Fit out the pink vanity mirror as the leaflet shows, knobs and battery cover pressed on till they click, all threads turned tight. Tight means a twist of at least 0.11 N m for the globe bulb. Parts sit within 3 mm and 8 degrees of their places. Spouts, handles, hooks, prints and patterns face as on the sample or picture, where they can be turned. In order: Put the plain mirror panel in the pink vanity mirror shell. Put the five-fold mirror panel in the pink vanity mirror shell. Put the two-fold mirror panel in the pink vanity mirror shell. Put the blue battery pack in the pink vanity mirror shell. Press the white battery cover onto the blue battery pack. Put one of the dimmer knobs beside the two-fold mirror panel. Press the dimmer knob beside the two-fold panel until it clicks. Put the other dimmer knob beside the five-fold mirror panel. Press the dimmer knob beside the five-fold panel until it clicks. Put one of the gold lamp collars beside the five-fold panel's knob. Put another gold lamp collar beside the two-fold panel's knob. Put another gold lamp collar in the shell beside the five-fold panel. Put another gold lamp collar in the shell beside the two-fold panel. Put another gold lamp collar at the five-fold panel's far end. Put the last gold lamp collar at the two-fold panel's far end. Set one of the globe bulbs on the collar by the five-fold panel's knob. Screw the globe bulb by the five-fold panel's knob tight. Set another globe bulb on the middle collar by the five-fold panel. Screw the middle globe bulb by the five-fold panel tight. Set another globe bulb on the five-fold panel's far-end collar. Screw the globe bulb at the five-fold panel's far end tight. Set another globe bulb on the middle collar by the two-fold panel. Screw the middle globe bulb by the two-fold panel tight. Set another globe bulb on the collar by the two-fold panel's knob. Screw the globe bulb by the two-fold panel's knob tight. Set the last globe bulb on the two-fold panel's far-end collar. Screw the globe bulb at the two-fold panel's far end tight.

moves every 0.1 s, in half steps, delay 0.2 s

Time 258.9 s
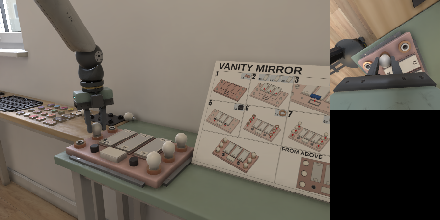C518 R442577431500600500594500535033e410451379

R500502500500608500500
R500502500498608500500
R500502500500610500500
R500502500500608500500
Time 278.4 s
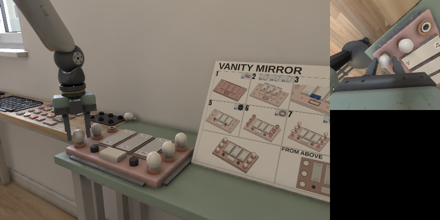C518 R433577417500600500581500558042e406445371

R500500500500392500500
R500500500500392500500
R500500500500392500500
R500500500500392500500e525504483
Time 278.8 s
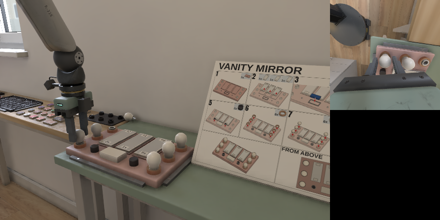C518 R433577417500600500512500599042e412446366

R500500500500392500500
R500500500500392502500
R500500498500402502500
R500500500500420500500e533512478
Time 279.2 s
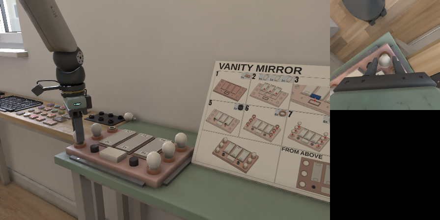C518 R433577417500600500427500569042e419447362

R500502500500452500500
hold
hold
hold
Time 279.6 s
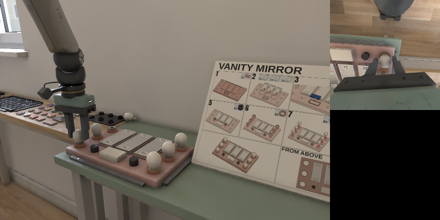C518 R433577417500600500407500536042e423449359

R498500500500500500493
hold
R500500500500500500493
hold
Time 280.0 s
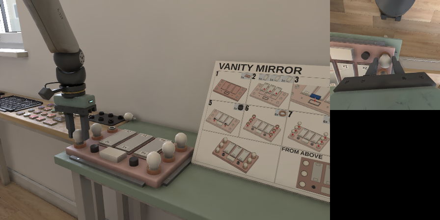C518 R433577417500600500407500536035e423449359

R500500500500506500500
R500500500500536500500
R500500500500568500493
R500500500500592500500
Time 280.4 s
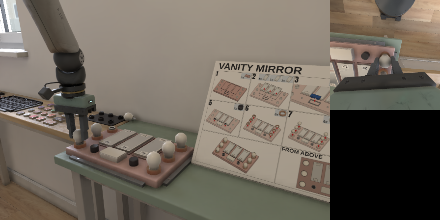C518 R433577417500600500411500546034e422449360

R500500500500604500500
R500500500500608500500
R500500500500608500500
R500500500500608500500
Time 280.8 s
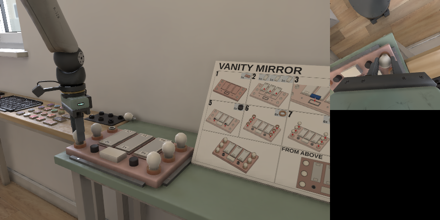C518 R433577417500600500458500591033e416447364

R500500500500608500500
R500500500500608500500
R500500500500610500500
R500500500500608500500e466496524
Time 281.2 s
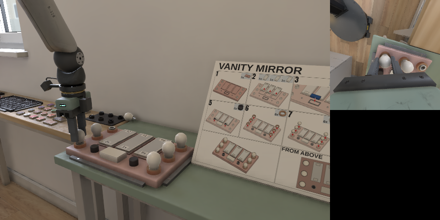C518 R433577417500600500538500593033e411445368

R500500498498608500500
R500500498498608500500
R500500498500608500500
R500500498500608500500
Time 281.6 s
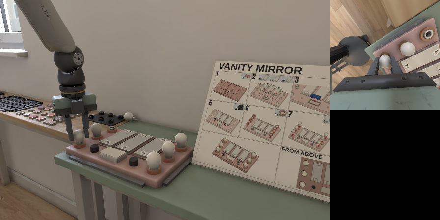C518 R433577417500600500594500534033e404445372

R500500500500608500500
R500500500500608500500
R500500500500608500500
R500500500500610500500
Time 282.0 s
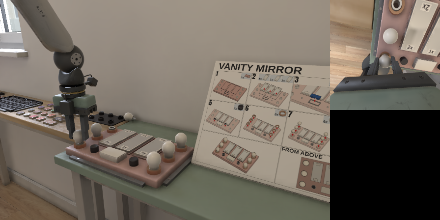C518 R433577417500600500589500454033e399445376

R498500500500608500500
R498500500500608500500e467506522
R498500500500608500500
R498500500500608500500
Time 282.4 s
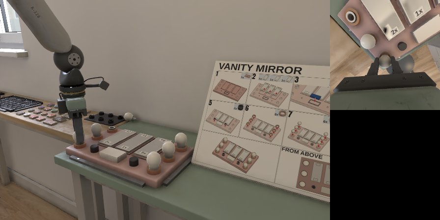C518 R433577417500600500526500403033e392446380

R500500500500608500500
R500500500500608500500
R500500502500608500500
R500500502500610500500
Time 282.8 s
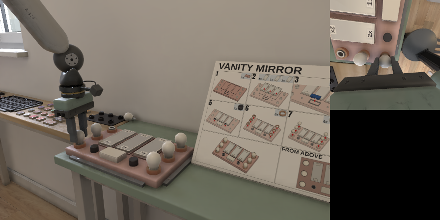C518 R433577417500600500446500416033e386448385

R500500500500610500500e464516527
R500500500500608500500
R500500502500606500500
R500500502500598500500
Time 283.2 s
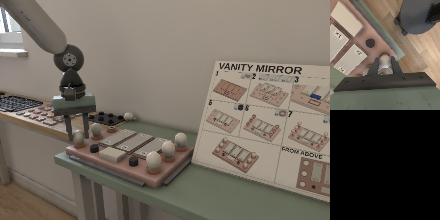C518 R433577417500600500401500483033e379451391

R500500500500582500500
R500500498500550500500
R500500500500520500500
hold
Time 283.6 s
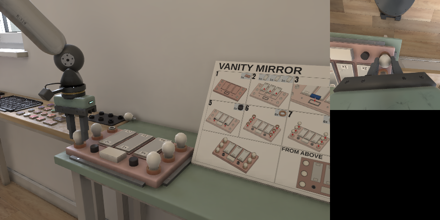C518 R433577417500600500412500548033e374454395

hold
R500500500500502500514
hold
hold
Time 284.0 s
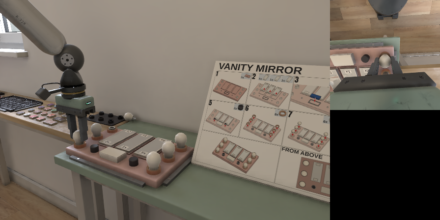C518 R433577417500600500413500550033e373454395

R500502500500500500500
R500496500
R500474500
R501452504500494498500
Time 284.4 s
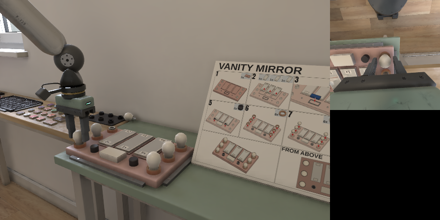C518 R433577417500600500414500550047e373454395

R509456525505468497500e493482477
R519472549509442493500
R525488564512426490500
R526496570512420488500
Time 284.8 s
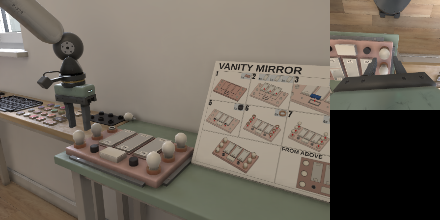C518 R435569422502600504404501529047e373450390

R526502570508418485500
R526502570509418481500
R526500570509418479500
R526500570507418479500
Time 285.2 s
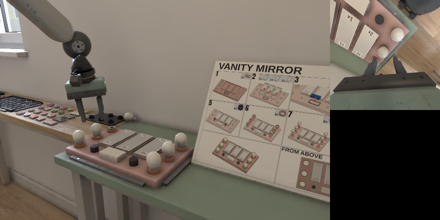C518 R441569438508599514406513468047e381451390

R524502570505418477500
R524500570504420472500
R526498570502422470500
R526500570502422470500
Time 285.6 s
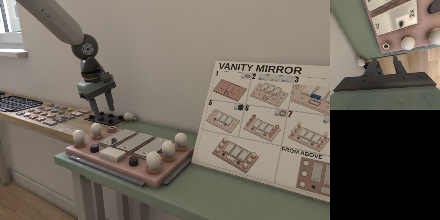C518 R447569453514596525446529421047e389453392

R526502570501422468500
R526500570501422464500
R524500570499424462500
R527498568497426461500
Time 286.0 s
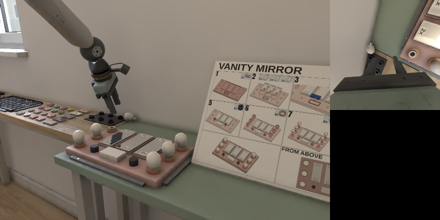C518 R452569469520591535507534406047e398457394

R523500564495432463500
R522504556497442465500
R513520538497460475500
R507534521500478486500
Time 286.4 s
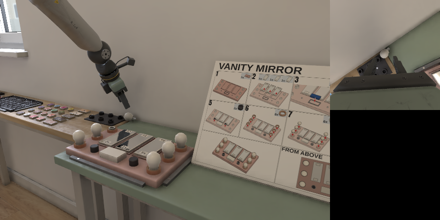C518 R458569483524586544561522424047e405463397

R503528508501492494500
R502514500
R500506500
hold
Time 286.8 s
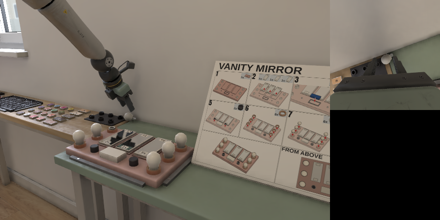C518 R459574486526585546569517430047e407467399

hold
hold
R503516505
R505530509
R505534509
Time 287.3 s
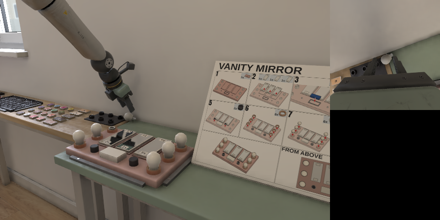C518 R459575486526585546569517430047e408468400

R501528504
R502524502
R500522500
R500516500
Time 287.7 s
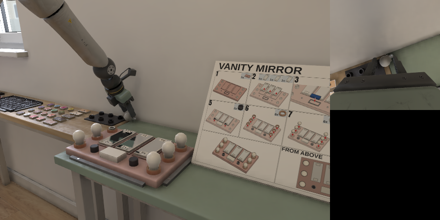C518 R460582488525585546569517430047e410473403

R500510500
R500506500
hold
hold
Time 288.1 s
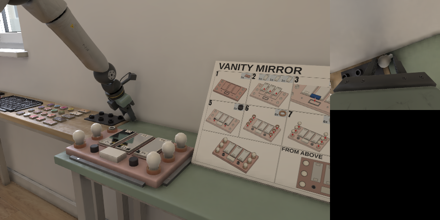C518 R460585488526585546569517430047e411474403

hold
R500500500500500500494
hold
hold
R500500500500500500494
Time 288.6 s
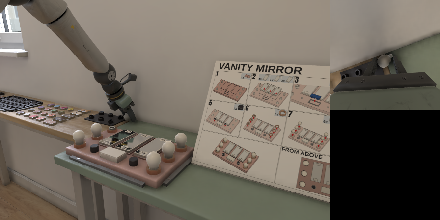C518 R460585488525585546569517430041e411474403

hold
hold
R500492498
R499476496500498500494
R500472486498486500500
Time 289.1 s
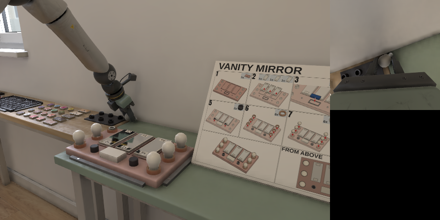C518 R460585487525585546569517430039e411474403

R502484474498470502500
R505496464498456502500
R505496462498446500500
R503498464498442500500e593514426
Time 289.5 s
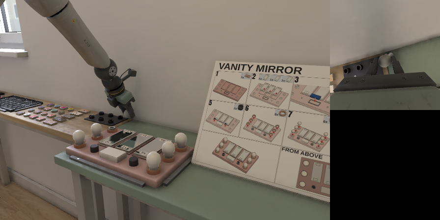C518 R460581483518586548579517441038e421470393

R504500472498440502500e581528441
R505504480496440501500e573540454
R505506480498442502500e566546461
R505504480502444502500e557548466
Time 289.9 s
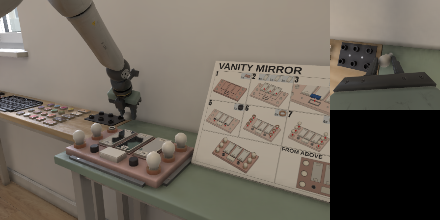C518 R461581476496587550597516480038e439475380

R503504482504450503500
R502508486504460503500
R501514490504472503500
R501516494504484503500
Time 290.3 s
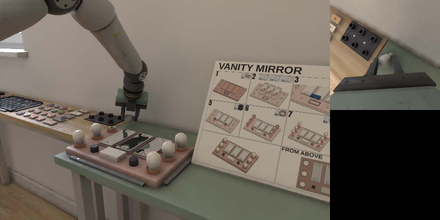C518 R462582472476586545597517520038e449485374

R500514498502494500500
R500510500
hold
hold
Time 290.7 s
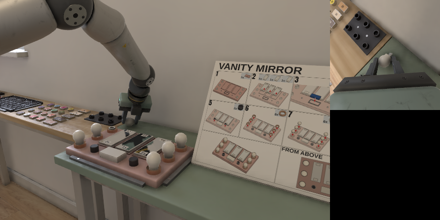C518 R462585471470585544594517530038e452489373

hold
R500500500500500500514
hold
hold
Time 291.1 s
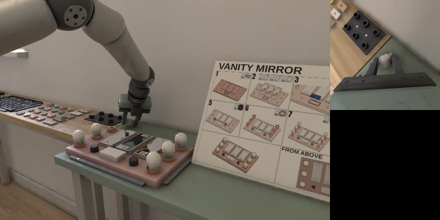C518 R462585471471585544594517530047e452489373

hold
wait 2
R500498500498508498500
R500498500497516495500
R500498500495526491500
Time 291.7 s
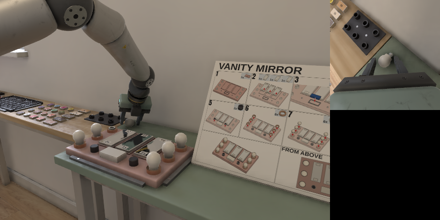C518 R462585471472585544595517528052e451488373

R502500502495538489500
R500500502498550486500
R500502500500556486500
R502502500504556486500
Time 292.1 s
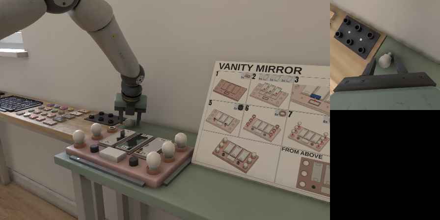C518 R462585472492588547600510500052e442477378

R504504501508552487500
R502504500510544487500
R502502500508534489500
R502500500505522493500
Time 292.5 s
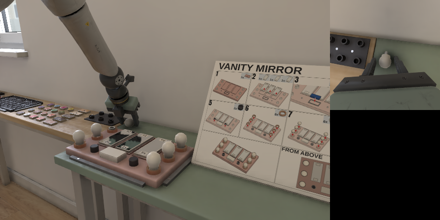C518 R462586472519585549593502462052e425469388

R502500500505514497500
hold
hold
hold
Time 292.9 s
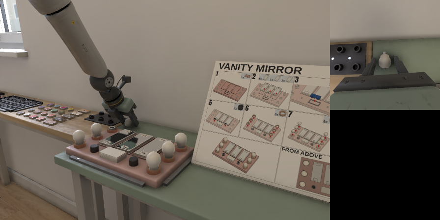C518 R463586472527582549587500451052e419467393

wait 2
R500500500500500500494
hold
R500500500500500500494
hold
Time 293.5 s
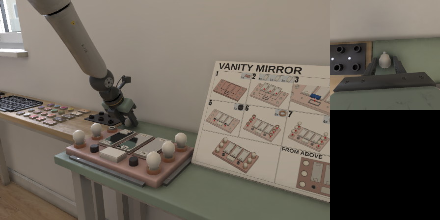C518 R463586472527583549587500451046e418467393

R500500500500500500494
hold
R500500500500500500494
hold
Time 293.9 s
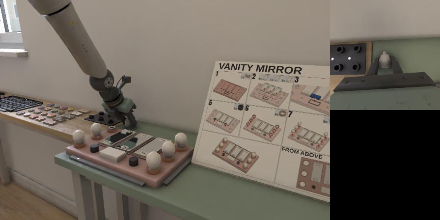C518 R463586472527583549587500451034e418467393

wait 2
R498488500500500500494
R498466500
R499444496495494495500
R495430489486482486500
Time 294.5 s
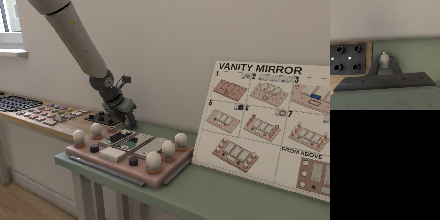C518 R463584472527582549587500451033e417465392

R491438480475470474500
R489468474464458467500
R490490472459452464500
R490496468457450464500
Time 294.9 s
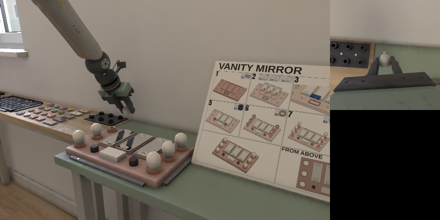C518 R461571469531585543593482468033e405458391

R486496468454450465500
R486496470454448469500
R488496470452448471500
R488496468451450473500
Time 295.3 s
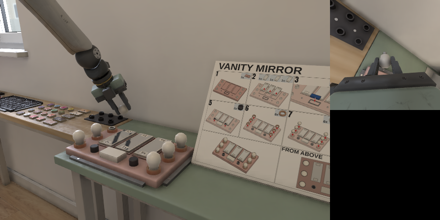C518 R458570462540587528588455516033e393456394

R486496470449450477500
R488496468448450481500
R488496470448450483500e479500505
R486496470446450484500e479502505
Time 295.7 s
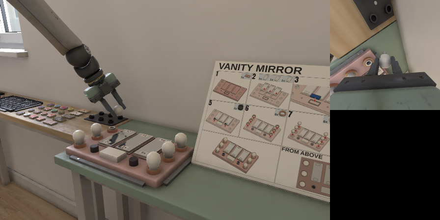C518 R456569455549586512562456564033e387456396

R488494470447454487500
R489494474451458491500
R491502480460468494500
R496514485474480496500
